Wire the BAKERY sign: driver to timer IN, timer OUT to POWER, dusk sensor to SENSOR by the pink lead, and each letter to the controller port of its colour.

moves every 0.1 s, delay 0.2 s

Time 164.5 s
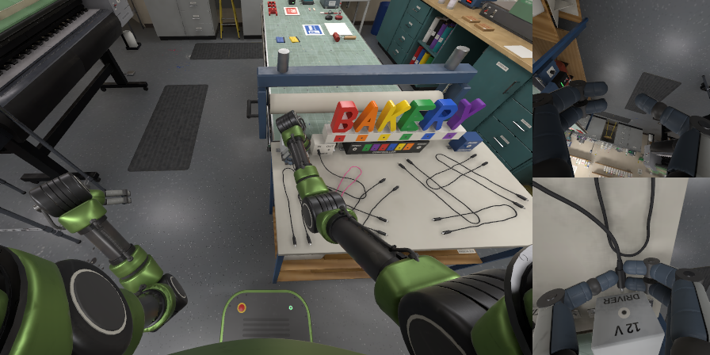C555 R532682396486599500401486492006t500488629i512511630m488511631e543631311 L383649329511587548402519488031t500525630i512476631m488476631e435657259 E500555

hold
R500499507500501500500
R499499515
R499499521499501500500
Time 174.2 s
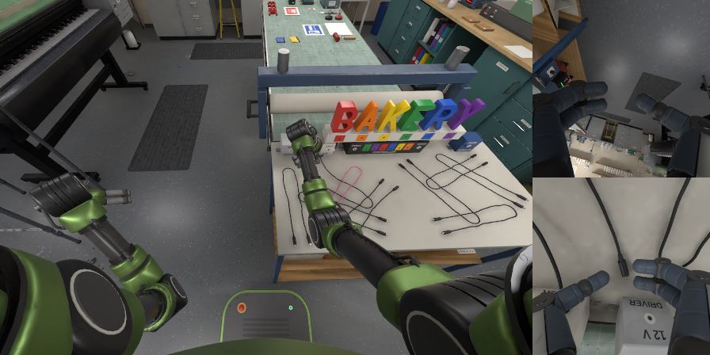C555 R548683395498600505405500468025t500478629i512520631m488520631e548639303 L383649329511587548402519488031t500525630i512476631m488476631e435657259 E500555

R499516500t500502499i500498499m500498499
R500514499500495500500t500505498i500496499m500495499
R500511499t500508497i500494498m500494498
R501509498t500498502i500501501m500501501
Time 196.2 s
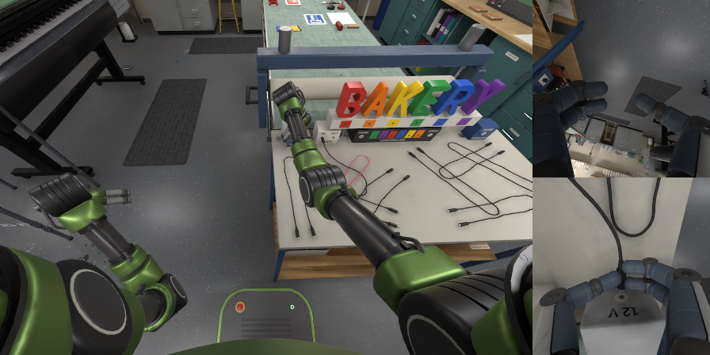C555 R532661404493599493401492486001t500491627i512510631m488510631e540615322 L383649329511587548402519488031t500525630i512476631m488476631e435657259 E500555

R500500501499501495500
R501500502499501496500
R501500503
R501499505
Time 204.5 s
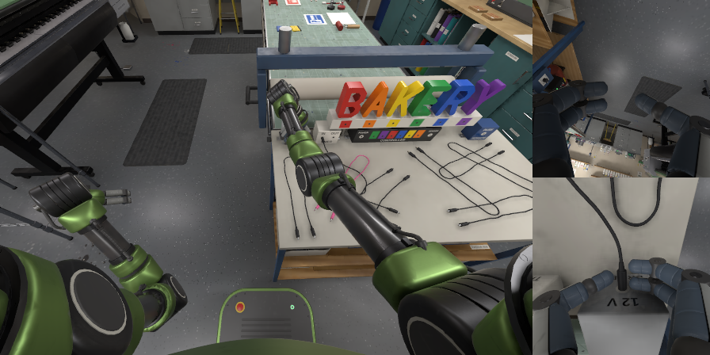C555 R533660408501600492401500488017t500483629i512517631m488516630e537608326 L383648329511587548402519488031t500525630i512476631m488476631e435657259 E500555

R524468464509494499500 L535461526504509510500
R534468457513493498500 L543466534502515511500
R543470452516494497500 L551474538500519511500
R551471449517497497500 L560482536497523511500
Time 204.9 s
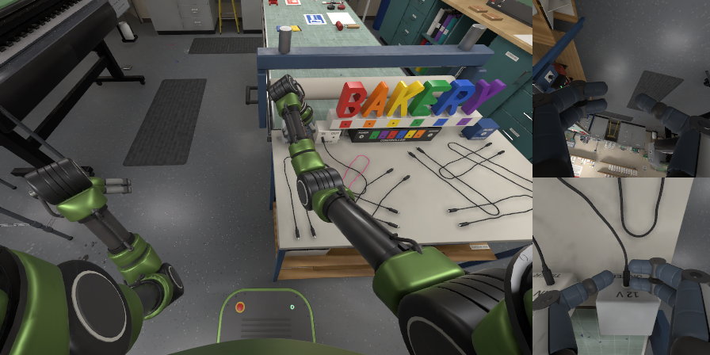C555 R536651401501600497401501484017t500483629i512517631m488516630e540619319 L389636334508586550401513493031t500525630i512476631m488476631e432655266 E500555

R557473448517500498500 L568489531495525511500
R561475449516503499500 L575494522494527510500
R563478449514505500500 L578498515492527509500
R564481450513506502500 L579502507491528509500
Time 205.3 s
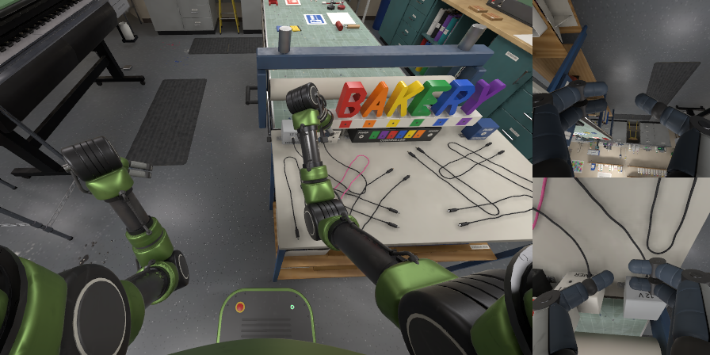C555 R550641387503599516402506481017t500483629i512517631m488516630e546636305 L406630346508588546401501515031t500525630i512476631m488476631e436653275 E500555

R565484451512507503500 L579505506490529509500
R566487452511508505500 L578509510489530508500
R566489452510509506500 L576512517487529507500
R566492452510509507500 L574515524485529506500
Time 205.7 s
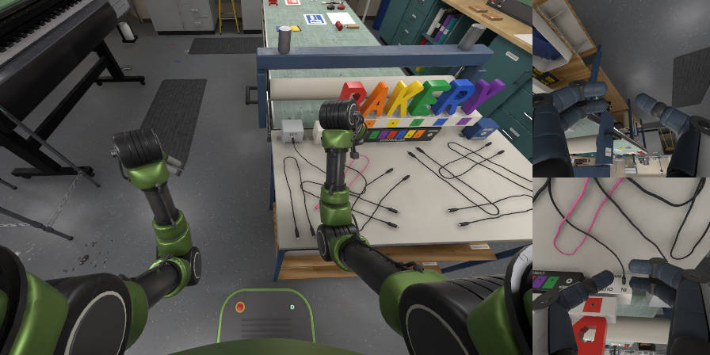C555 R570635372503595531401507487017t500483629i512517631m488516630e556646294 L430630350510593535410494544031t500525630i512476631m488476631e445653279 E500555

R566495452510509508500 L573517528484528506500
R566499452509509509500 L571521530486527507500
R565503452507509510500 L569524531490525507500
R564509451505509512500 L565528532494521506500
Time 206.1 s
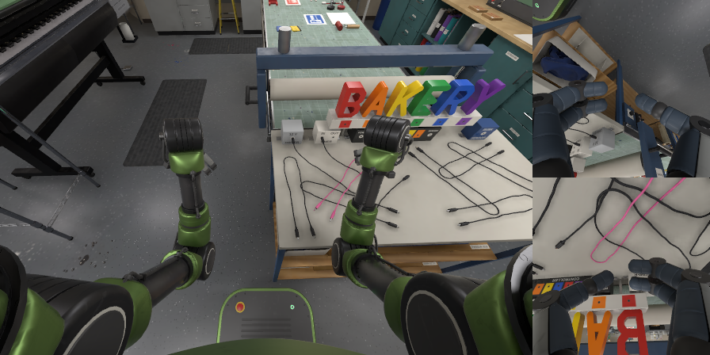C555 R591632358499591541400500497017t500483629i512517631m488516630e566651284 L454634357511598516429497571031t500525630i512476631m488476631e454650285 E500555

R561517452503508512500 L557530532496515504500
R554528453501506510500 L542530528498509502500
R544535458500504507500 L526525522
R529537467 L512517513
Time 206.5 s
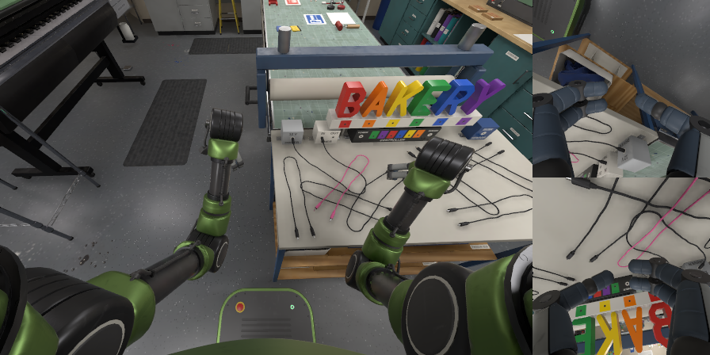C555 R611635344492588548401487506017t500483629i512517631m488516630e574654274 L475643367506600503449500586031t500525630i512476631m488476631e462647290 E500555

R516531477
R506520487
L499500500501500500500
L499500500
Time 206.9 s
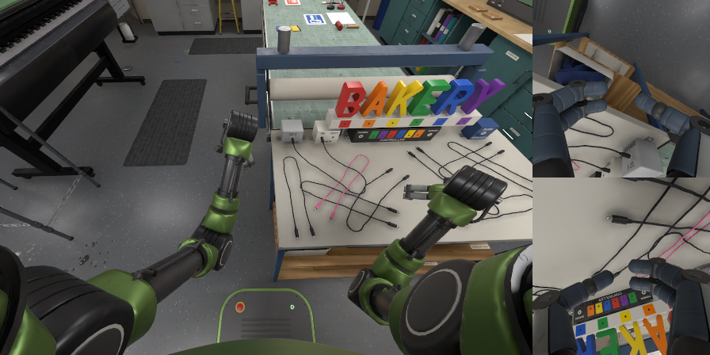C555 R623646333488587548402481509017t500483629i512517631m488516630e574657263 L481649372505600502452501588031t500525630i512476631m488476631e464646291 E500555

hold
hold
hold
hold
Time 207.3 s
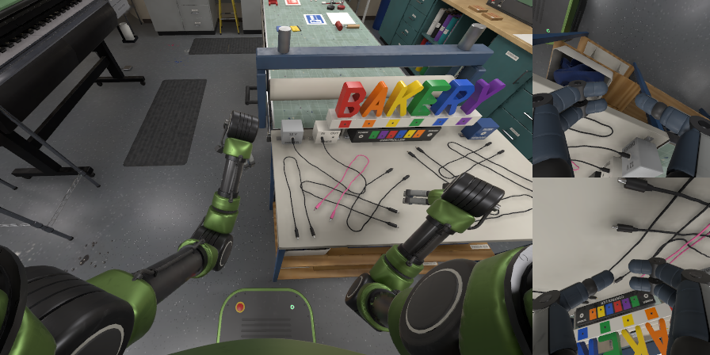C555 R624648331488587548402481509017t500483629i512517631m488516630e573657260 L482650373505600503452500588031t500525630i512476631m488476631e465646290 E500555

hold
R498499500 L498499500
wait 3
L499499499
R499495499e500496501 L499495499e500495501
R499487499e500488501 L499487499e500488501
R499477499e501479501 L499478499e500479501
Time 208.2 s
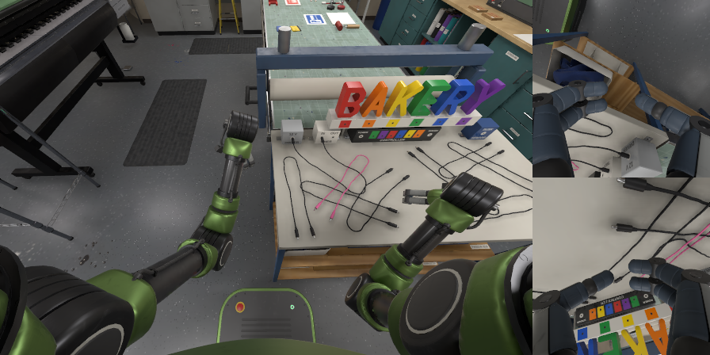C555 R623649332488587548402481509017t500483629i512517631m488516630e572657260 L481650373505600503452500588031t500525630i512476631m488476631e464646290 E500555

R499471499e501473502 L499471499e500473501
R499469499e501471502 L499469499e500471501
R499472499e499472500 L499472499e500472500
R499480499e499478499 L499481499e499479499
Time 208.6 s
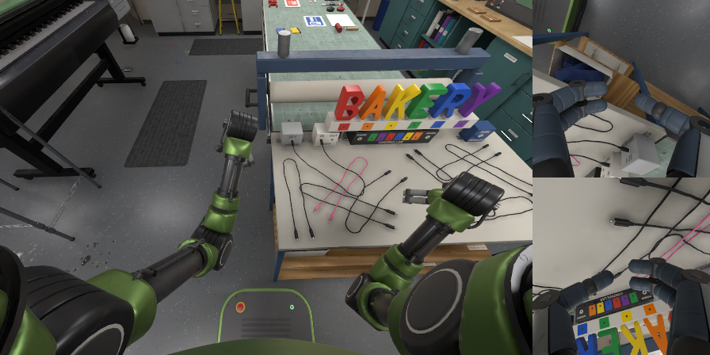C555 R623648331488587548402481509017t500483629i512517631m488516630e573657261 L481649373505600503452500588031t500525630i512476631m488476631e464646291 E500555

hold
hold
hold
hold
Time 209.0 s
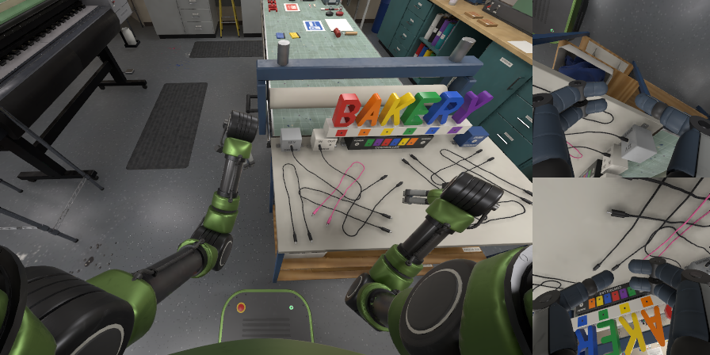C555 R623649332488587548402481509017t500483629i512517631m488516630e572657260 L481650373505600503452500588031t500525630i512476631m488476631e464646290 E500555

hold
B500496500
B500490500
B500482501
B500475501
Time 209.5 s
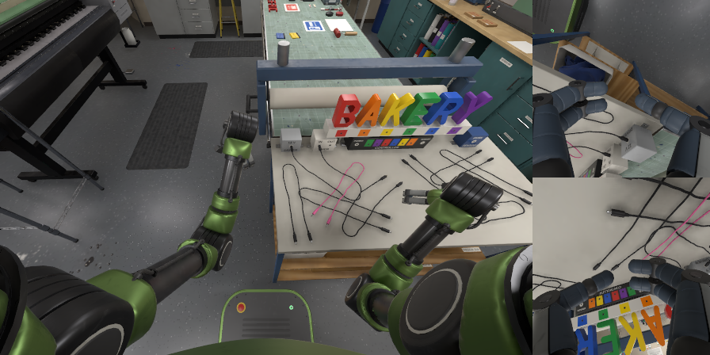C555 R623648331488587548402481509017t500483629i512517631m488516630e573657260 L481650373505600503452500588031t500525630i512476631m488476631e465646290 E500555

B500468501
B500462501
B500457501
B500452502
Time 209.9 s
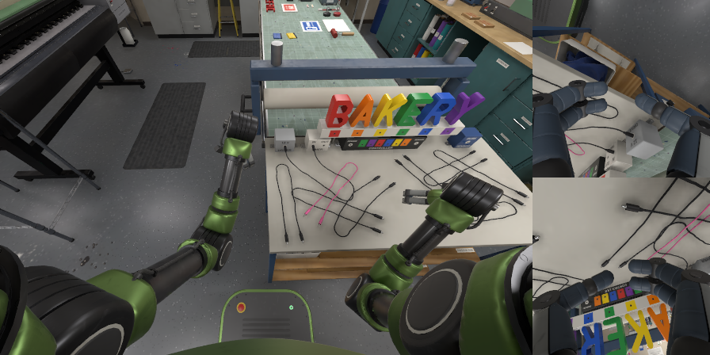C555 R624648331488587548402482510017t500483629i512517631m488516630e573657260 L481650373505600503452500588031t500525630i512476631m488476631e465646290 E500555

B500446502
B500441502
B500438502
B500435502
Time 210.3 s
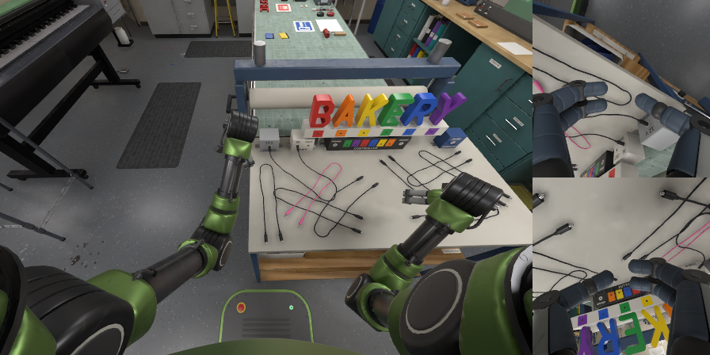C555 R624648331488587548402482509017t500483629i512517631m488516630e573657260 L482650373505600503452500588031t500525630i512476631m488476631e465646290 E500555

L500499499 B500432502
B500430502
B500429502
B500428502
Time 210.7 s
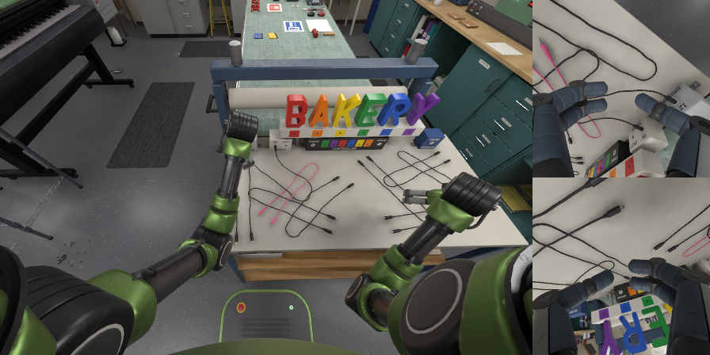C555 R623648332488587548402481509017t500483629i512517631m488516630e573657260 L481650373505600503452500588031t500525630i512476631m488476631e465646290 E500555

B500428502
B500429503
B500431503
B500434502
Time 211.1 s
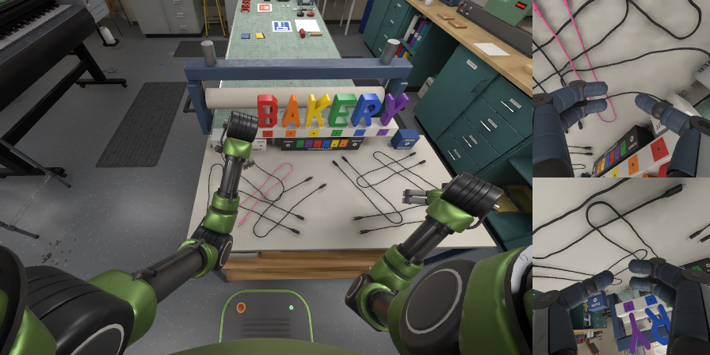C555 R623649332488587548402481509017t500483629i512517631m488516630e572657260 L481650373505600503452500588031t500525630i512476631m488476631e464646290 E500555

B500437502
B500440502
B500444502
B500449501
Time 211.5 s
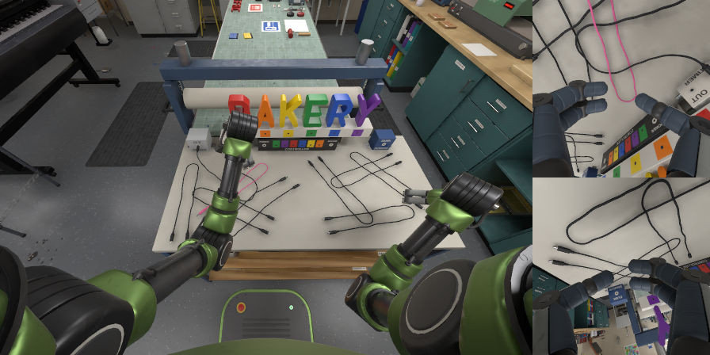C555 R623649332488587548402481509017t500483629i512517631m488516630e572657260 L481650373505600503452500588031t500525630i512476631m488476631e464646290 E500555

B500455501
B500461501
B501467501
B501473501
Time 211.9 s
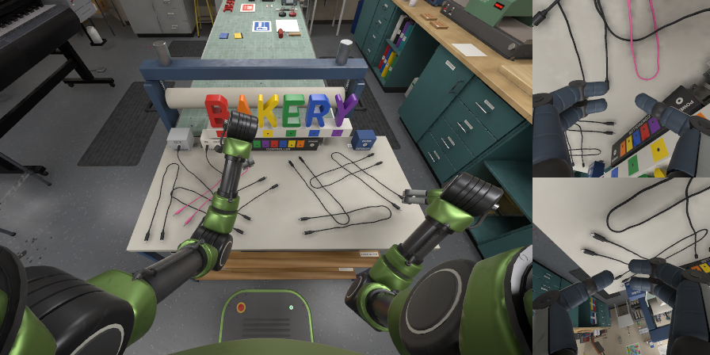C555 R623649332488587548402481509017t500483629i512517631m488516630e571657260 L481650373505600503452500588031t500525630i512476631m488476631e463646290 E500555

B500479501
B500487501
B500494500
hold
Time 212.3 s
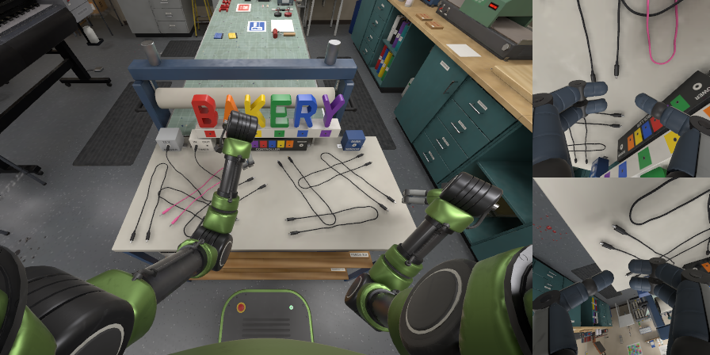C555 R623649331488587548402481509017t500483629i512517631m488516630e572657260 L481650373505600503452500588031t500525630i512476631m488476631e463646290 E500555

hold
hold
hold
hold
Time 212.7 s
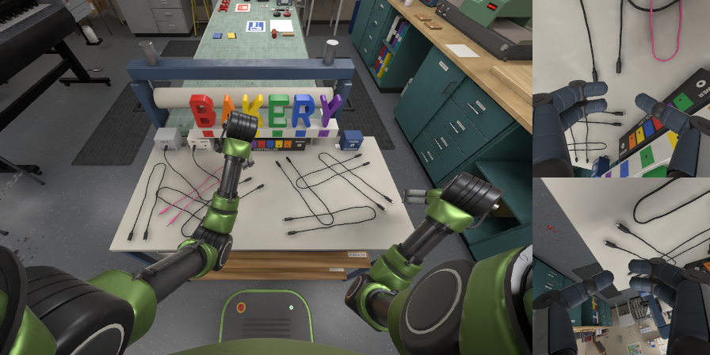C555 R623648332488587548402481509017t500483629i512517631m488516630e572657260 L481650373505600503452500588031t500525630i512476631m488476631e464646290 E500555

hold
hold
hold
L502513499
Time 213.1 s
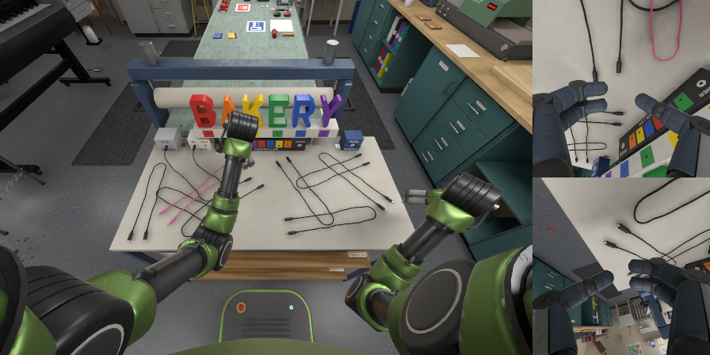C555 R623649332488587548402481509017t500483629i512517631m488516630e572657260 L481650373505600503452500588031t500525630i512476631m488476631e464646290 E500555

L507528498
L511548497
L512559497500499500500
L510559497
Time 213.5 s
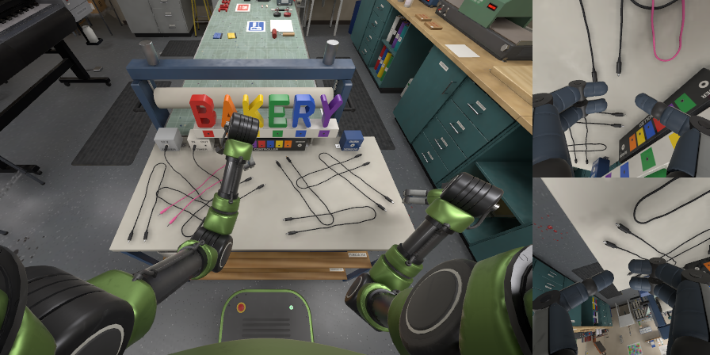C555 R623648331488587548402481509017t500483629i512517631m488516630e572657260 L482653373505600503452500588031t500525630i512476631m488476631e464647289 E500555

L506549498
L503532498
hold
hold
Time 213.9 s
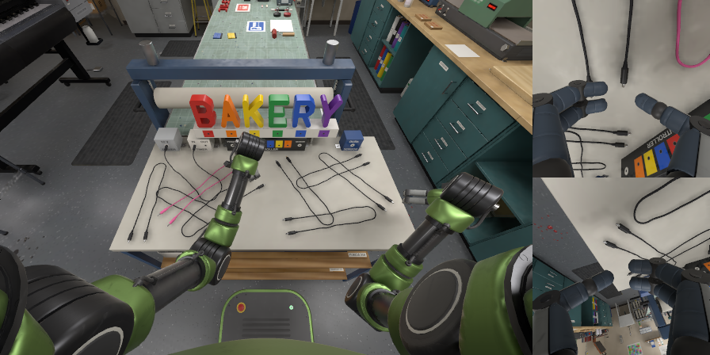C555 R623649332488587548402481509017t500483629i512517631m488516630e572657260 L486670372505600502451500587031t500525630i512476631m488476631e463650282 E500555

hold
hold
L492505499501499499500t500496500i500504500m500504500
L486512498t500495500i500505500m500505500
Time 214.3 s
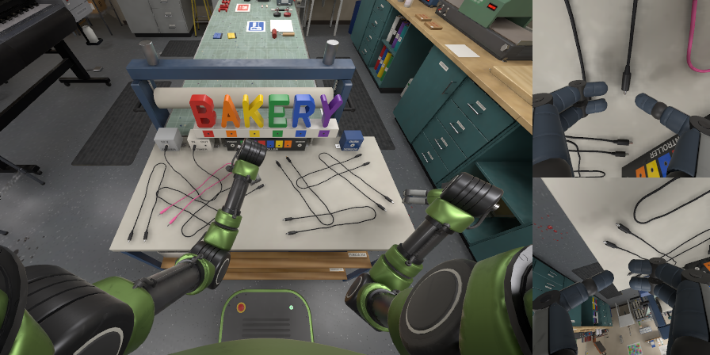C555 R623649332488587548402481509017t500483629i512517631m488516630e572657260 L486675372505600503451500587031t500525630i512476631m488476631e463651280 E500555

L486517498t500495500i500505500m500505500
L490518497500499499500t500497498i500502499m500502499
L495515498t500498500i500502500m500502500
L498512498t500496498i500503499m500503499
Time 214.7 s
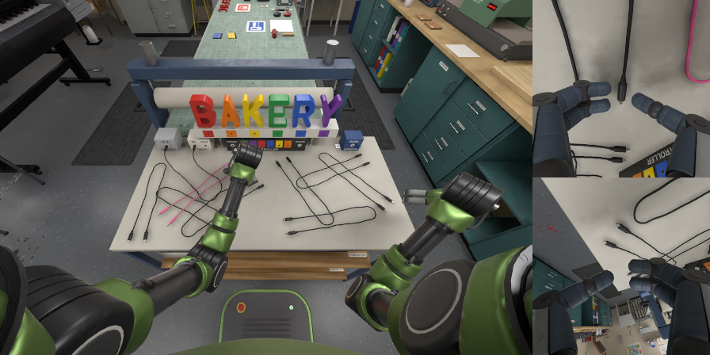C555 R623649332488587548402481509017t500483629i512517631m488516630e572657260 L483678372506600503451500587022t500520630i512481631m488481631e461652279 E500555

L499509498t500501500i500500501m500500501
L499508498t500501501
L499506498i500499500m500499500
L499506498
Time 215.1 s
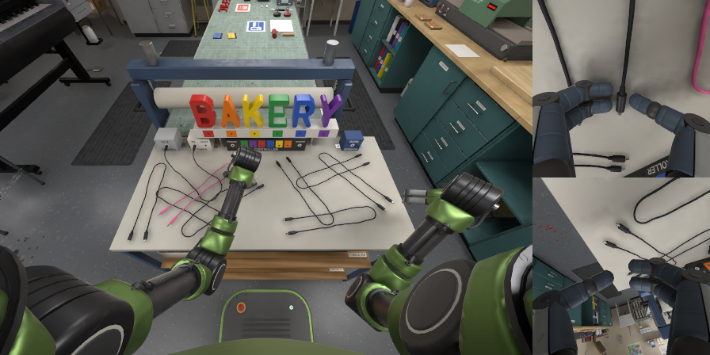C555 R623649332488587548402481509017t500483629i512517631m488516630e572657260 L482682372506600503450500587019t500518628i512482630m488482630e460653277 E500555

Li500499501
L499506498
Lt500502502
L499506498499500500500t500502503
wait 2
Lt500503504i500499502
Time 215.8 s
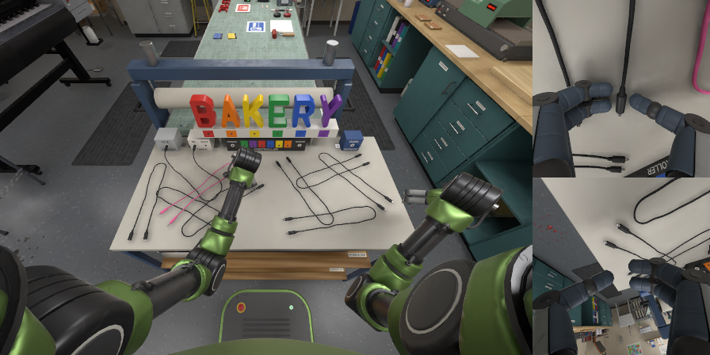C555 R623649332488587548402481509017t500483629i512517631m488516630e572657261 L482683372506600504450499587019t500518628i512482630m488482630e460653277 E500555

L499507497t500498502i500503501m500504500
Lt500497502i500504501
L499508497t500496501i500505500m500504500
Lt500496501i500505500m500505500
Lt500497501i500504500
Lt500497502i500504501m500504501
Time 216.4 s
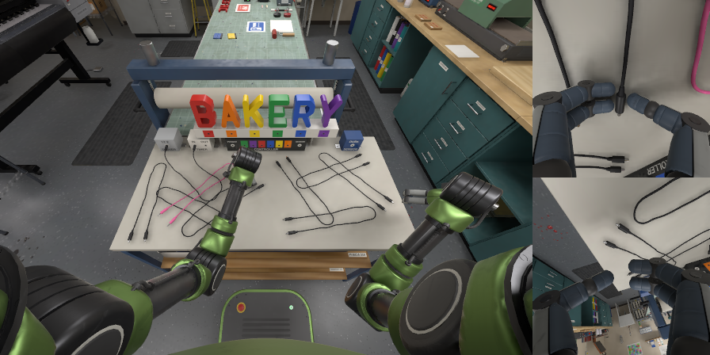C555 R623649332488587548402481509017t500483629i512517631m488516630e572657261 L482682372506600504450499587012t500515628i512485630m488485630e460653277 E500555

Lt500502502i500504501m500499500
Lt500501501i500500501m500501499
Lt500497499i500502499m500504498
L499507498t500494497i500503498m500506497
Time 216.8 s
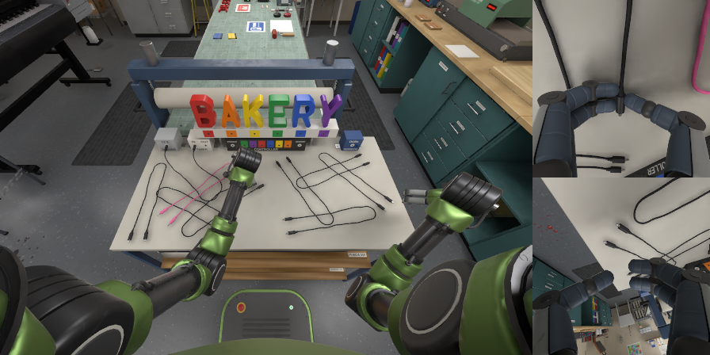C555 R623649332488587548402481509017t500483629i512517631m488516630e572657261 L482683372506600504450499587006t500512628i512489630m488488631e460653277 E500555

Lt500494498i500504499
hold
Lm500505498
hold
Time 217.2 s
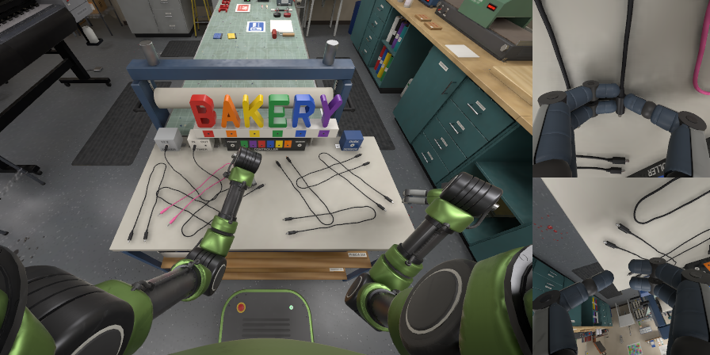C555 R623649332488587548402481509017t500483629i512517631m488516630e572657261 L482683372506600504450500587005t500511627i512490629m488488630e460653277 E500555

hold
L499503498t500496500i500503500
L499500499t500497500i500502500m500504499
L499498499
L500496500t500498500
L500495500m500503499
hold
